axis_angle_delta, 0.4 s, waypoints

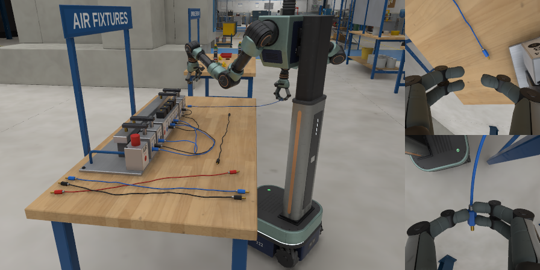R 214 -321 15, 0 0 -100, 99 -16 0, 5, tips 0 -13 130, 12 8 131, -12 10 131. L 606 127 159, 22 -24 -95, -5 97 -26, 23, tips 0 21 130, 12 -19 130, -12 -19 131. Base. Camera -778 1575 584, 62 -69 -37, -74 -67 -1

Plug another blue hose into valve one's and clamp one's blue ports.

right position: 0.0 0.0 0.0; gripper: 0.0; thumb: 0.0 2.4 -2.1; index: 0.0 -1.7 -1.2; middle: 0.0 -2.3 -1.7
left position: 1.8 0.0 -7.0; rotation: 0.25 0.48 0.84 26.5; gripper: 2.3; thumb: 0.0 0.0 0.0; index: 0.0 0.0 0.0; middle: 0.0 0.0 0.0
base: 0.0 0.0 0.0
